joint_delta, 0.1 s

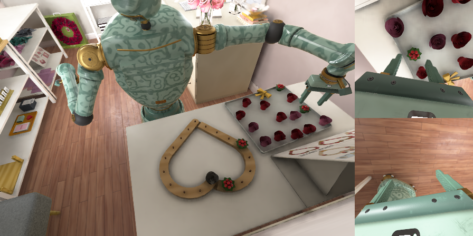R joints 38 27 141 126 89 139 30, -88 -485 698, -17 -6 -98, -93 -32 19, 110. L joints 110 89 -89 78 128 -115 2, 434 638 852, -1 0 -100, -42 -91 1, 62. Torso joints 166. Base. Camera 833 1 1398, -63 8 -77, 20 98 -6

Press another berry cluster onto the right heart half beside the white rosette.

L475501487506480554477500 B500500500
